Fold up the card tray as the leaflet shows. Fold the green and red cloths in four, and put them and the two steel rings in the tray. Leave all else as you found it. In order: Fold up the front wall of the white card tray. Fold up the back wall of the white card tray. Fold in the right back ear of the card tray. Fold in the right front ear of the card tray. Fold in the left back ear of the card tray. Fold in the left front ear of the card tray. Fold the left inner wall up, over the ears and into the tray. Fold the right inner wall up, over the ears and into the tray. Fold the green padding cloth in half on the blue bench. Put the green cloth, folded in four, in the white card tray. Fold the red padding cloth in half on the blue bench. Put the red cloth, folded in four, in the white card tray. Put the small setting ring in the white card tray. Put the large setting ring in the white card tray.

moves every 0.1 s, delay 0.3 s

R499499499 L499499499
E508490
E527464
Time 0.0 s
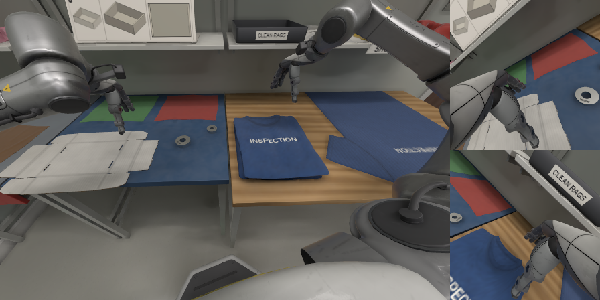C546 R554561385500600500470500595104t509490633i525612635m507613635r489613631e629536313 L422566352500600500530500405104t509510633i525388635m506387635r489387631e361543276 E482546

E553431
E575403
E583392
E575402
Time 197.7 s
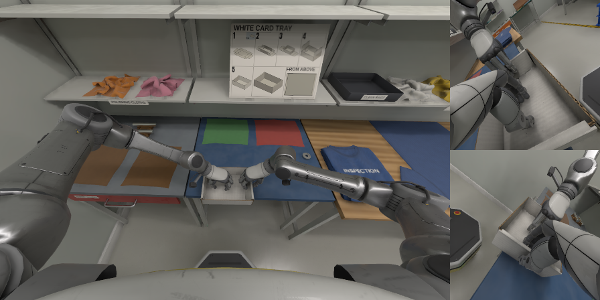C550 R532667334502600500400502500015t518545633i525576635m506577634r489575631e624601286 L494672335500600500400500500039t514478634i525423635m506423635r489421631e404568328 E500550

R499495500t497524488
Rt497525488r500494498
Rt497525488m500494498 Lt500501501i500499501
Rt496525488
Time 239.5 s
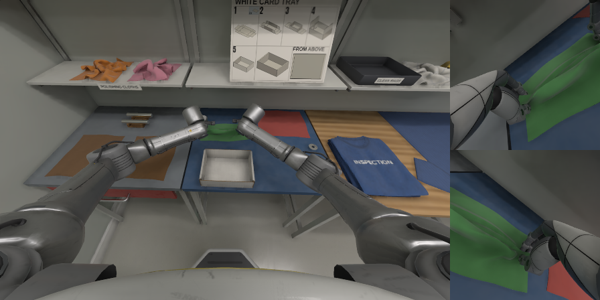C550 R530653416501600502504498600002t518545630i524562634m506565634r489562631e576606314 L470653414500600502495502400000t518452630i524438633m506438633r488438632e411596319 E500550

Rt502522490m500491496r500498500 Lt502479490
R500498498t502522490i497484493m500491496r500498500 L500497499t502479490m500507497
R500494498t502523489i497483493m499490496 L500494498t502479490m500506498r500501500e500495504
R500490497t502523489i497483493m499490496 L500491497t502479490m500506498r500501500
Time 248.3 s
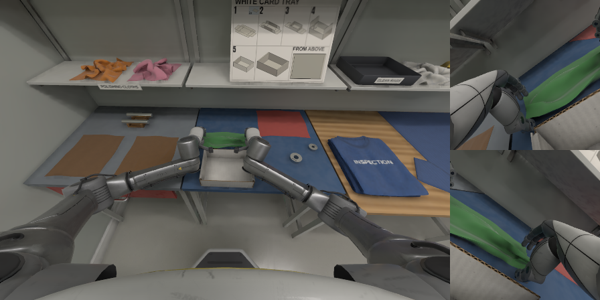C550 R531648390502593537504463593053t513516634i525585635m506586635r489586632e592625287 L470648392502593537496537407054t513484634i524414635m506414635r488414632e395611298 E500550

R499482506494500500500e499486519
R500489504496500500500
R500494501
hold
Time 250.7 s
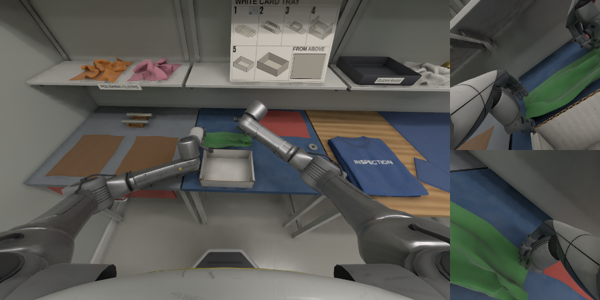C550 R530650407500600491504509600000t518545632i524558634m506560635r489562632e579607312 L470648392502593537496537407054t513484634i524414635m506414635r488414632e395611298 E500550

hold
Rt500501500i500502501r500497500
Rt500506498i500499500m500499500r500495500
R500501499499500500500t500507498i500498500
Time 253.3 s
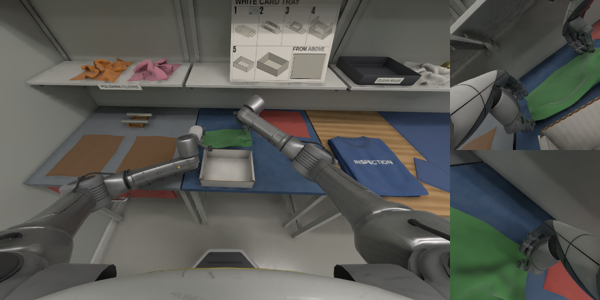C550 R531652416500599484504516599019t516534635i525569635m506568635r489568632e571599320 L469645392502593536496536407054t513484634i524414635m506414635r488414632e394609299 E500550

R500501495502500500500t498489500i500519499m500512500r500512500 L492489503496500500500
R500501495502500500500t498489500i500518499m500515500r500511500 L492492505496500500500
R500501495502500500500t498489500i500517499m500517500r500511500 L491494506495500500500
R501501495t498489500i500514498m500519499r500511500 L491494507494500501500
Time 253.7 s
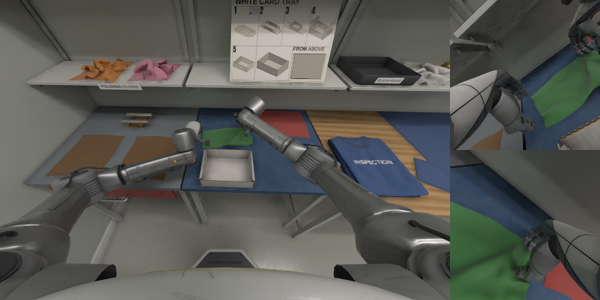C550 R531651415500599487504513599050t514520634i524591634m506582635r489582631e574601318 L466640392502594533496533406054t513484634i524414635m506414635r488414632e391605301 E500550

R501501494501500500500t498490499i500498501m500517499r500509500 L491494507494500501500
R501501494t499491499i500490502m500514499 L491494506495500500500
R500501492501500500500t499490499i500488503m500510500 L490494506495500500500
R500501490t498489500 L490495506495500500500
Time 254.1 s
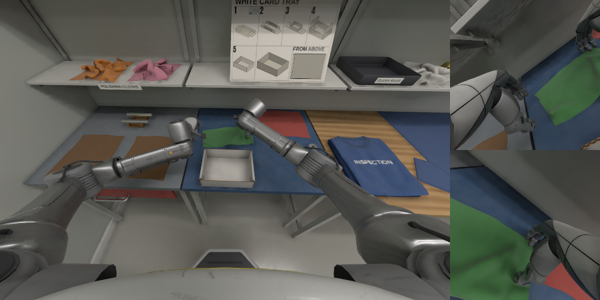C550 R531651413500600490504510599081t512508634i525612632m506599634r489596631e575603316 L462638395501597525496525403054t513484634i524414635m506414635r488414632e389600303 E500550

R501501489t500498500m500501501 L490494507495500500500
R501501489500500500500t500503500m500497501 L491494506495500500500
R500501489i500498501m500494502 L495496503
R500501489500500500500m500493501
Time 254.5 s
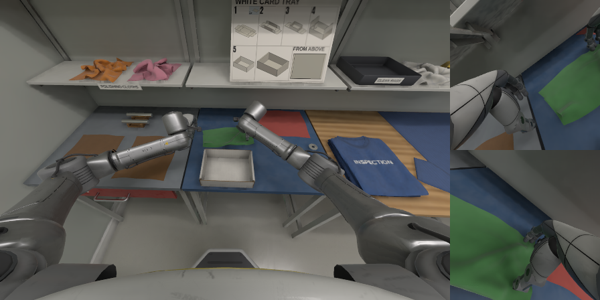C550 R530652410500600492504508600090t510499634i524601635m507611634r489600631e577605314 L458636398501598518496518402054t513484634i524414635m506414635r488414632e388595306 E500550

R500501488i501498500m500492501
R499501488500500500500m500492501
R500501489m500493501
R500500489m500494501
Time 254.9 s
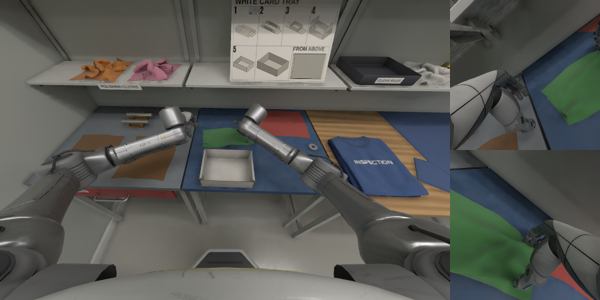C550 R530652406500600494504506600084t511503634i524599636m507606635r489600631e580608311 L456635399501599514496514401054t513484634i524414635m506414635r488414632e387592307 E500550

R500500489i500501500
R500501489500500500500
R500501489
R500501489
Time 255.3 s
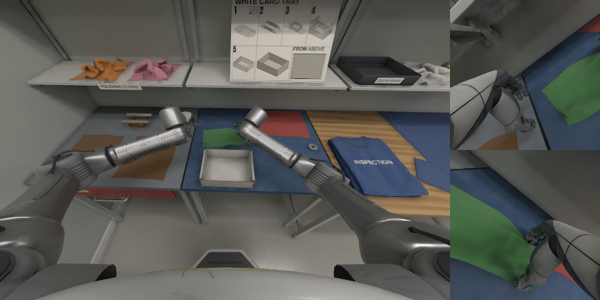C550 R530651402500600494504506600079t511503634i525598635m507598636r489600631e582610309 L456635399501599514496514401054t513484634i524414635m506414635r488414632e387592307 E500550

R500500490
R500500490m499500500
R500500491m500501500
R500500492
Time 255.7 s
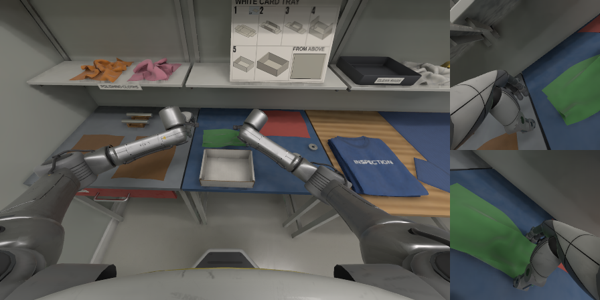C550 R530652399501600495504505600079t511503634i525599635m506597636r489600631e583612306 L456635399501599514496514401054t513484634i524414635m506414635r488414632e387592307 E500550

R500500493
R500500493e503499499
hold
hold
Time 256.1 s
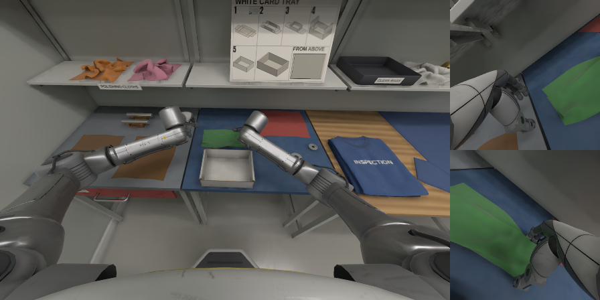C550 R530652395501600495504505600080t511503634i525599635m506599636r489600631e584614305 L456635399501599514496514401054t513484634i524414635m506414635r488414632e387592307 E500550

hold
R500499501497500500500t500503501i499498500m500498500r500498500
R500499502494500501500t501507501i499495500m500495500r500495500
R500499503495500501500t502510500i500492500m500492500r500491500
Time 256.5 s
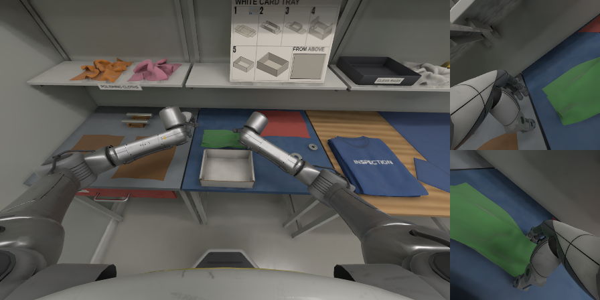C550 R529652394501600495504505600080t511503634i525599635m506599636r489600631e585614304 L456635399501599514496514401054t513484634i524414635m506414635r488414632e387593307 E500550

R501500502t502510500i500490500m500490500r500490500
R501500502499500500500t501509500i500489500m500489500r500489500
R501500502498500500500t501509500i500488500m500489500r500489500
R500500502t501509500i500488500m500488500r500489500 L500499499
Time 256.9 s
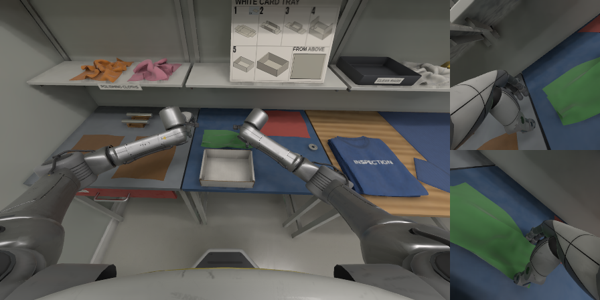C550 R529651395500599490504510599066t512511634i525593635m506593635r489593631e584612306 L456635399501599514496514401054t513484634i524414635m506414635r488414632e387593307 E500550

R500500502499500500500t501509500i500489500m500489500r500493500
R500499502499500500500t501508500i500495500m500495500r500495500
R501499503498500500500t500503500i500497500m500497500r500496500
R501499503t500499500
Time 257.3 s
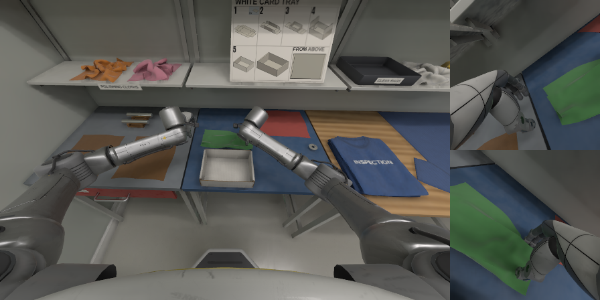C550 R530651396500599488504512599044t514520634i525580635m506581635r489581631e583611308 L456635399501599514496514401054t513484634i524414635m506414635r488414632e387593307 E500550

R500499502499500500500t501510498i499493499m500496499r500494500
R500499502499500500500t502520494i499488497m500493498r500493500
R501499503498500500500t502521494i499489497
R501499503498500500500t500509498i500494499r500495500
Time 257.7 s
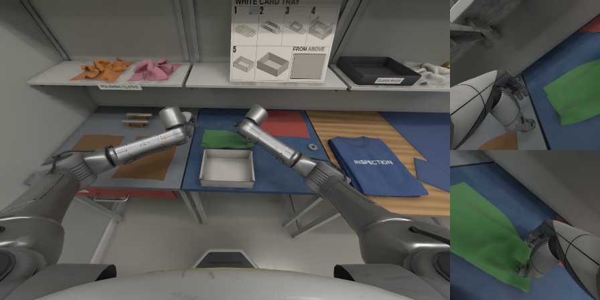C550 R530652398500599486504514599032t514525634i525573635m506574635r489574631e582610309 L456635399501599514496514401054t513484634i524414635m506414635r488414632e387592307 E500550

R501499502t498497502i500500501m500499501r500496500
R501500502503500500500t498492503i501502501
R500500501507500500500t498493502i500502501m500499501r500497500
R500501498510500500500t499495502r500497500
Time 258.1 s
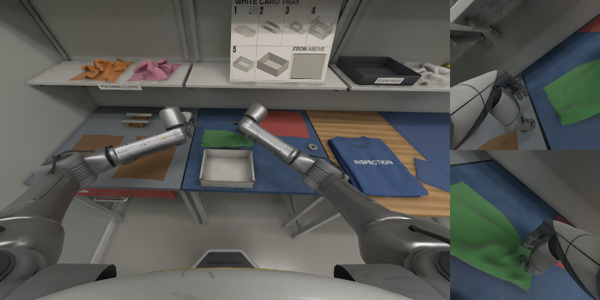C550 R530652399500598483504517598005t518544630i524563633m506568633r489567631e581608311 L456635399501599514496514401054t513484634i524414635m506414635r488414632e387592307 E500550

R501501497511500500500t499496501i500501501
R501501497507500500500t499497501
Rr500499500
hold
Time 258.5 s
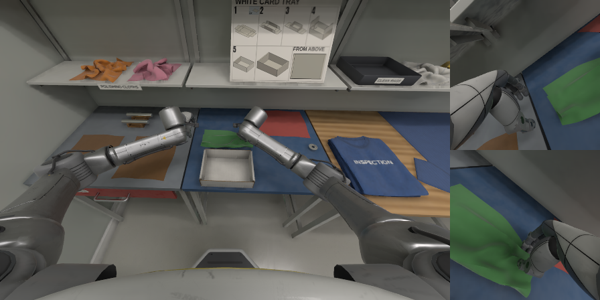C550 R530652400500600493504507600014t516535633i524565634m506567635r489563631e582610308 L456635399501599514496514401054t513484634i524414635m506414635r488414632e387592307 E500550

Ri500501500
Rt500499501m500500501
R500499499501500500500
R500500499503500500500
R500501499506500500500i500500501m500499500r500499500
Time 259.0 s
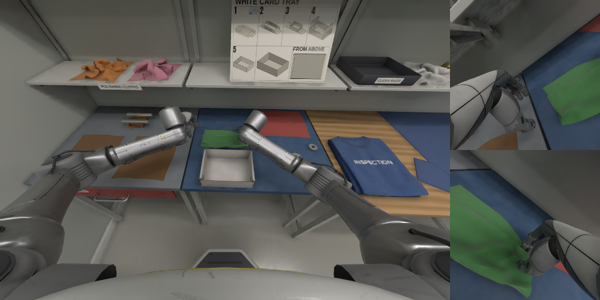C550 R530652400500600497504503600016t516533634i524565635m506567635r489562631e583612306 L456635399501599514496514401054t513484634i524414635m506414635r488414632e387593307 E500550

R500501504i500499501
R500501510r500498500
R500502514t500501500m500499500 L500500500499500501500
R500501514t500502500i500499500
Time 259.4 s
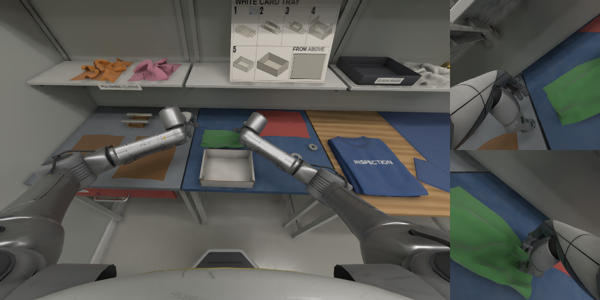C550 R530652401500600503504497600018t516532634i524566635m506566635r489561631e584614305 L456635399501599514496514401054t513484634i524414635m506414635r488414632e387593307 E500550

R500501514m500499500r500499500 L501499499500500500500
R501501514
R501501514i500499500m500499500r500499500
R500501514t500502500r500499500
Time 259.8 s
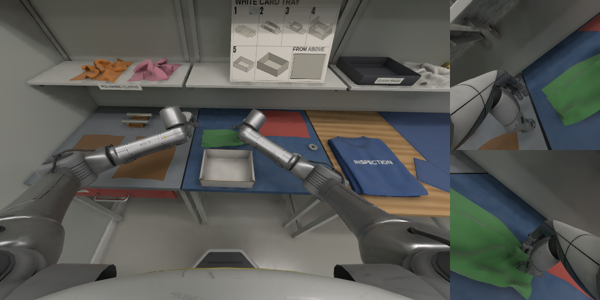C550 R529652406500600502504498600016t516532635i524565636m506565635r489560631e581612308 L456635399500599514496514401054t513484634i524414635m506414635r488414632e387592308 E500550

R500501514m500499500
R500501513i500499500r500499500e492491509
R501501508m500499500r500499500
R501501502t500502500i500498500m500499500
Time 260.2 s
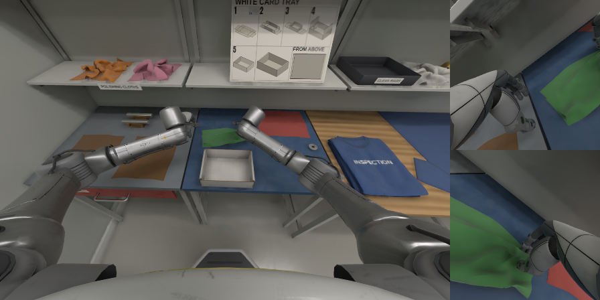C550 R529652413500600502504498600014t516533635i524564636m506564635r489559631e578609311 L456635399501599514496514401054t513484634i524414635m506414635r488414632e387592308 E500550

Rr500499500
Rm500499500r500499500
Rt500502499m500498500r500498500
Rt501505499i500498499
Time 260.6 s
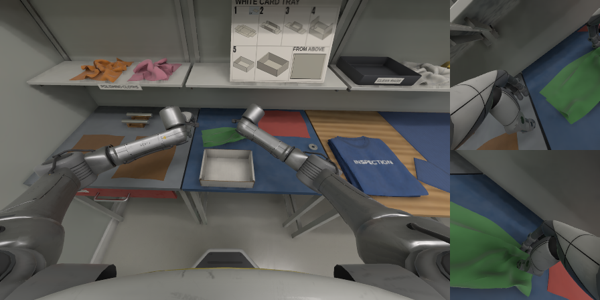C550 R529652416500600503504497600012t516534635i524563636m506563635r489558631e576606314 L456635399501599514496514401054t513484634i524414635m506414635r488414632e387592307 E500550

Rt501514496i499492497m500495498
Rt503524491i498487495m500493497
Rt503530487i498484493m500491496
Rt503527487
R501499499t503526487i498485493r500499500
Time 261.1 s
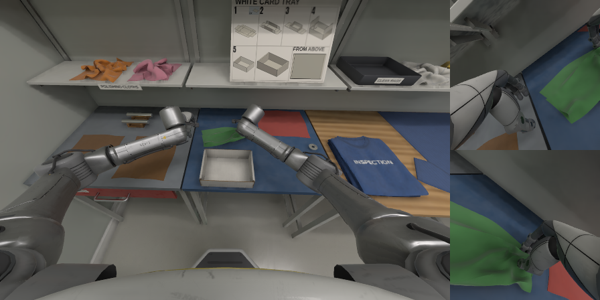C550 R529652416500600503504497600008t516537634i524561635m506561635r489556632e576606314 L456635399501599514496514401054t513484634i524414635m506414635r488414632e387592307 E500550

Rt503526487m499491496
Rt503526488
R500498499t503526488r500499500
Rt503526488m500491496
Rt503526488i496484493r500499500
Rt503526487
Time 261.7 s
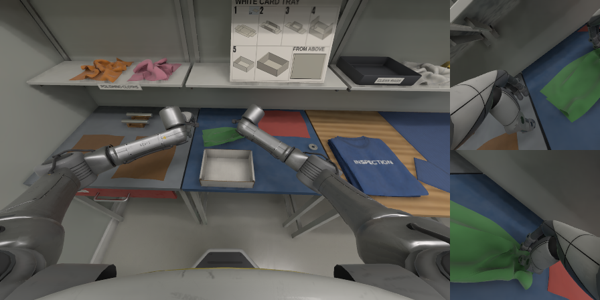C550 R529652416500600503504497600000t518544632i526557634m506559634r489555631e576606313 L456635399501599514496514401054t513484634i524414635m506414635r488414632e387592307 E500550

Rt503526488r500499500
Rt503527488
Rt503527488m499491496
Rt503527487m499490496
Rt503527487i495483493r500499500
Rt503527487
Rt503527487i496482492
Rt503527487
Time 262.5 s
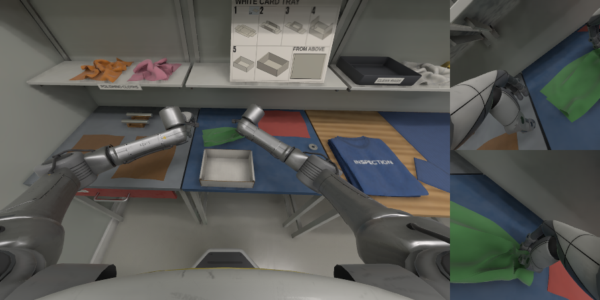C550 R529652416500600503504497600000t518545633i526558635m506559635r489553632e576606313 L456635399501599514496514401054t513484634i524414635m506414635r488414632e387592307 E500550

R500495497501500500500t503528486i499480491m500490495
R500487495502500500500t503528487
R500482493503500500500t503528487
R500481492503500500500t503528487
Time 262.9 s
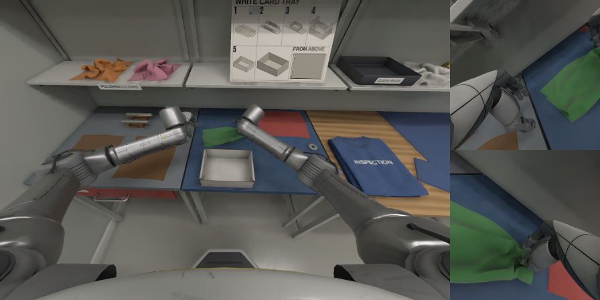C550 R529652416500600503504497600000t518545633i524559636m506558635r489553632e576606313 L456635399501599514496514401054t513484634i524414635m506414635r488414632e387592307 E500550

R499483490502500500500t503528486
R499484488502500500500t503528486
R499485487502500500500t503528486
R499485487t503528487
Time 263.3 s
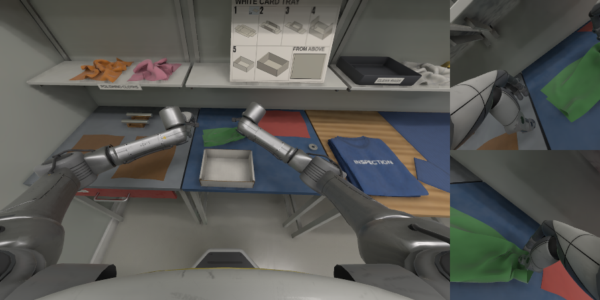C550 R529645413500600507504493600000t518544633i518559635m506557635r489553632e579607312 L456635399501599514496514401054t513484634i524414635m506414635r488414632e387592307 E500550

R499489490501500500500t503528487
Rt503528487
R500498498t503528486r500499500
Rt503528486
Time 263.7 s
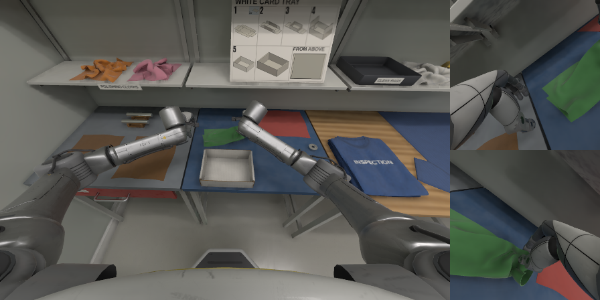C550 R528639409501600510504490599000t518544633i518560635m506557635r489552632e582608310 L456635399501599514496514401054t513484634i524414635m506414635r488414632e387592307 E500550

Rt503528486
Rt503528486
R501501501t503528486
R502503504t503528486
R502505506t503528486
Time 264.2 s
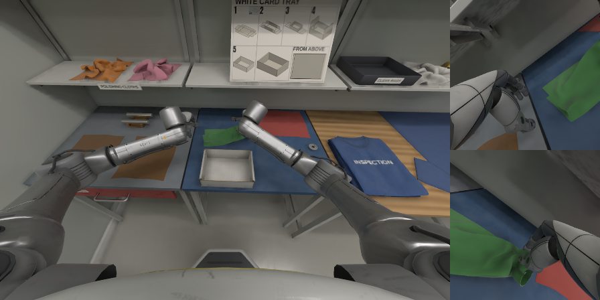C550 R528638408501599510504490599000t518544633i518560636m506557635r489552632e583609310 L456635399501599514496514401054t513484634i524414635m506414635r488414632e387592307 E500550

R502505507t503528486
R502503504t503528486
R502501501t503528486
Rt503528486
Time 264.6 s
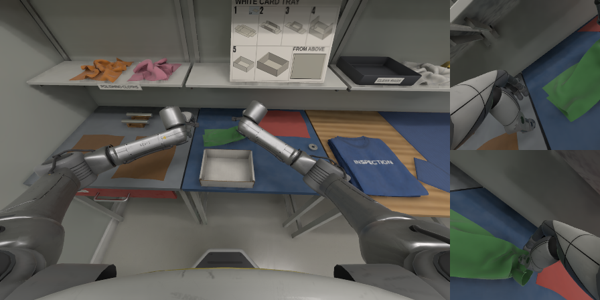C550 R528640410501600510504490599000t518544633i518560636m506557635r489552632e582608310 L456635399501599514496514401054t513484634i524414635m506414635r488414632e387592307 E500550

Rt503528486
Rt502523489
Rt498490501
hold
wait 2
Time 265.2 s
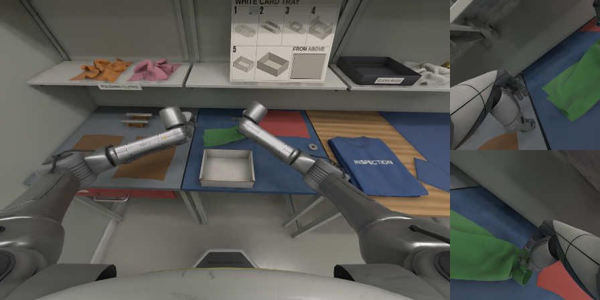C550 R529641411501599510504490599000t518544633i518560636m506557635r489552632e581608311 L456635399501599514496514401054t513484634i524414635m506414635r488414632e387592307 E500550

hold
hold
hold
hold
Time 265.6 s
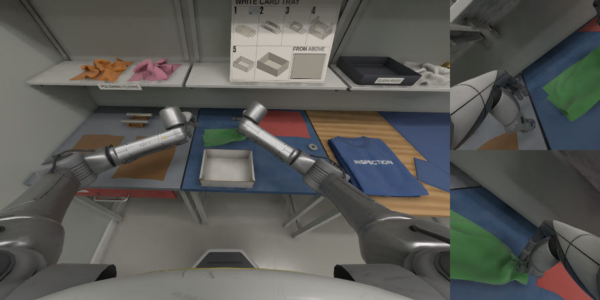C550 R529641411501599510504490599000t515530635i520545630m506548630r489552632e581608311 L456635399501599514496514401054t513484634i524414635m506414635r488414632e387592307 E500550

hold
R499493496
R497487493
R497484491e503495503
R498484490
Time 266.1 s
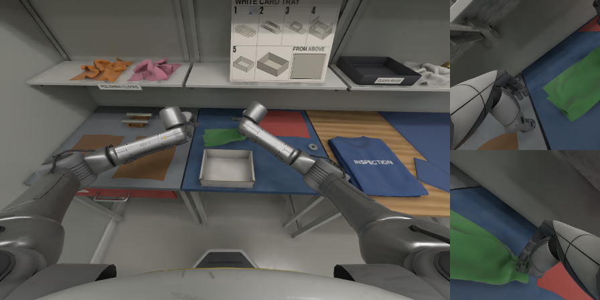C550 R529641411501599510504490599000t515530635i520544630m506548630r489552632e581608311 L456635399501599514496514401054t513484634i524414635m506414635r488414632e387592307 E500550

R498485490
R498487489
R498487488
R498488488
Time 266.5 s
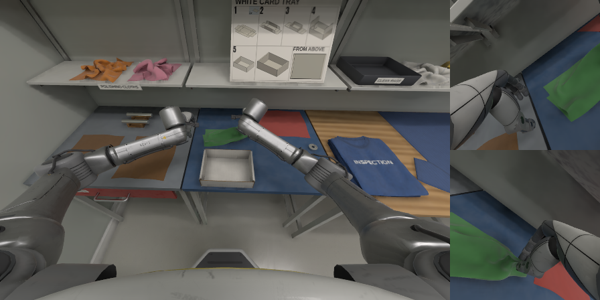C550 R527635408501599511504489599000t515529635i520544629m506548630r489552632e583607311 L456635399501599514496514401054t513484634i524414635m506414635r488414632e387592307 E500550

R499492492
hold
hold
hold
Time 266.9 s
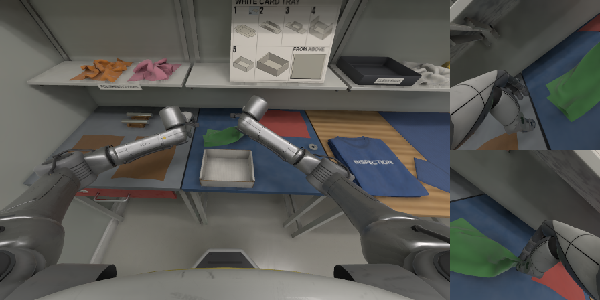C550 R526630403500599511504489599000t515529635i520544629m506548630r489552632e584607310 L456635399501599514496514401054t513484634i524414635m506414635r488414632e387592307 E500550

hold
hold
R502503492499500500500
R503508484
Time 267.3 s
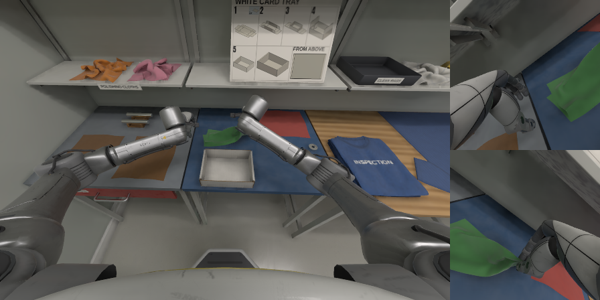C550 R526630403501599510504490599000t515529635i520544629m506548630r489552632e584607310 L456635399501599514496514401054t513484634i524414635m506414635r488414632e387592307 E500550

R504510481498500500500
R503509481
R503510482498500500500
R504512482498500500500
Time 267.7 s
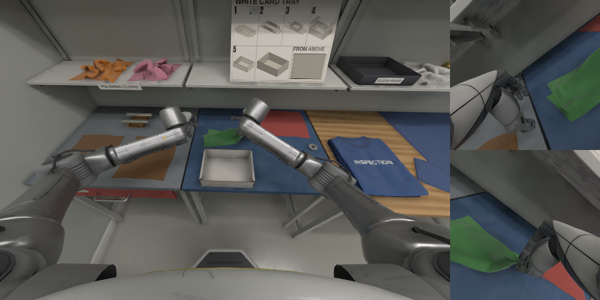C550 R527632398501600509504491600000t515529635i520544629m506548630r489552632e585609308 L456635399501599514496514401054t513484634i524414635m506414635r488414632e387592307 E500550

R504513483498500500500
R504513483498500500500e507505492
R504513484497500500500e507505492
R504512485
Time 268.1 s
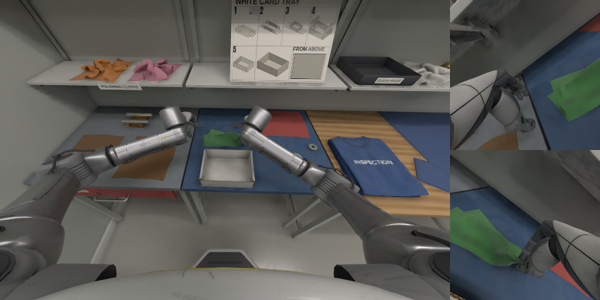C550 R528637391500600507504493600000t515529635i520544629m506548630r489552632e588613303 L456635399501599514496514401054t513484634i524414635m506414635r488414632e387592307 E500550

R502507490
R501502496
hold
hold
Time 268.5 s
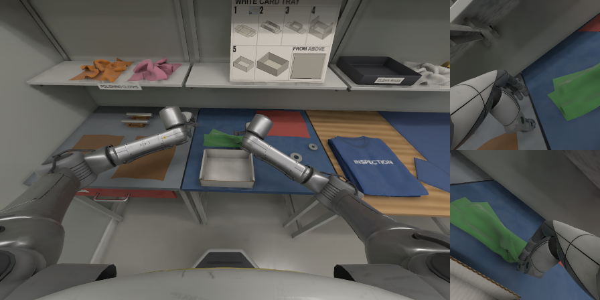C550 R529642385500600504504496600000t515529635i520544629m506548630r489552632e591616299 L456635399501599514496514401054t513484634i524414635m506414635r488414632e387592307 E500550

hold
hold
hold
R498488506502500500500
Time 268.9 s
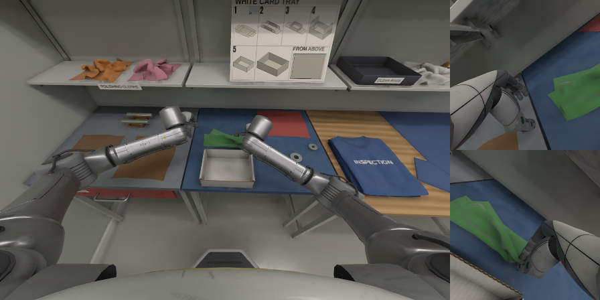C550 R530643385500600503504497600000t515529635i520544629m506548630r489552632e591617298 L456635399501599514496514401054t513484634i524414635m506414635r488414632e387592307 E500550

R496478514504500500500
R495474518505500500500
R494477520506500500500
R495482524507500500500
R496488527507500499500
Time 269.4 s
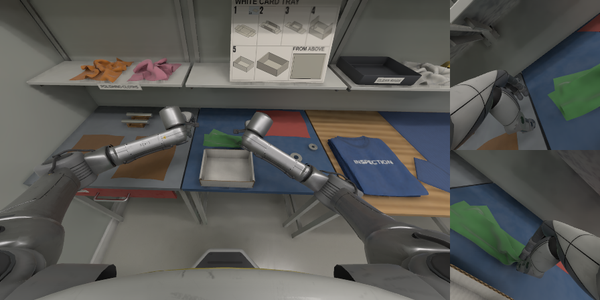C550 R529638388500600506504494600000t515529635i520544629m506548630r489552632e590615301 L456635399501599514496514401054t513484634i524414635m506414635r488414632e387592307 E500550

R495491528506500499500
R495493529506500500500e490489513
R497495529507500500500e491489512
R499498530506500500500
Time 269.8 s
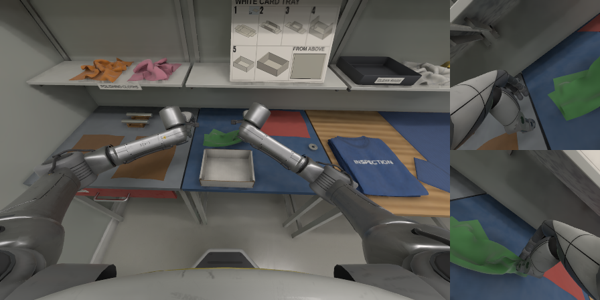C550 R527631399501599515504485599000t515529635i520544629m506548630r489552632e586611307 L456635399501599514496514401054t513484634i524414635m506414635r488414632e387592307 E500550

R499500530506500500500
R499500528506499501500
R500501516
R501499505502500500500
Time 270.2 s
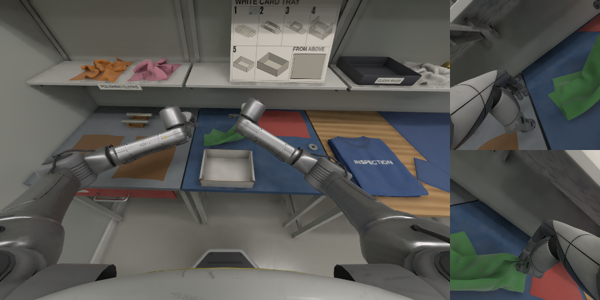C550 R525629412502597522504478597000t515529635i520544629m506548630r489552632e582606312 L456635399501599514496514401054t513484634i524414635m506414635r488414632e387592307 E500550

hold
R501499499
hold
hold
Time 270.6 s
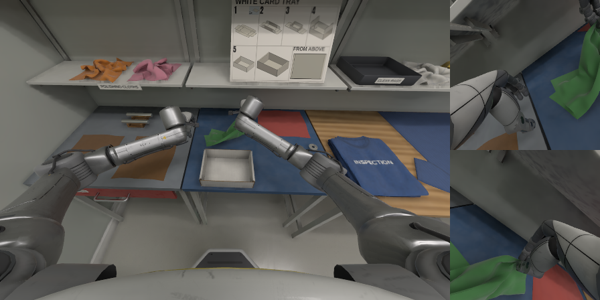C550 R525630420502596527503473596000t515529635i520544629m506548630r489552632e579605314 L456635399501599514496514401054t513484634i524414635m506414635r488414632e387592307 E500550

hold
R503503490497500500500
R506507481495500501500
R508508478494500501500
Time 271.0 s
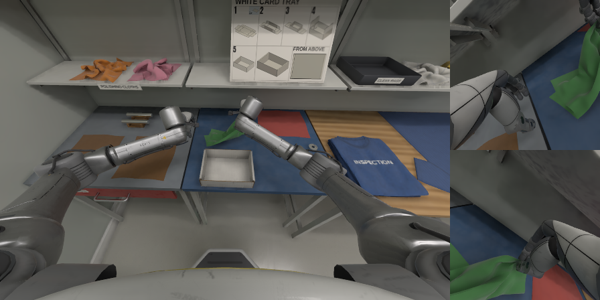C550 R525630420502596527503473596000t515529635i520544629m506548630r489552632e579605314 L456635399501599514496514401054t513484634i524414635m506414635r488414632e387592307 E500550

R508509478493500500500
R506510479494500500500
R505513480495500500500e508505494
R506514481495500500500
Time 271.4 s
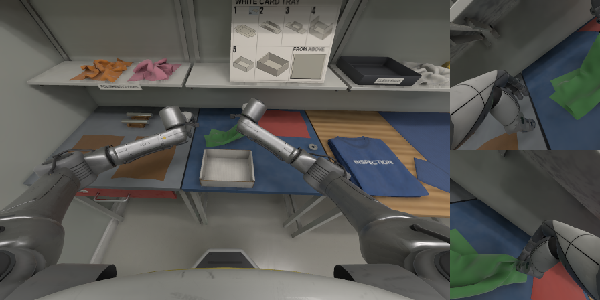C550 R527633413501598521504479598000t515529635i520543629m506548630r489552632e582607311 L456635399501599514496514401054t513484634i524414635m506414635r488414632e387592307 E500550

R506514481495500500500
R506515481495500500500
R505514481495500500500
R505514481496500500500
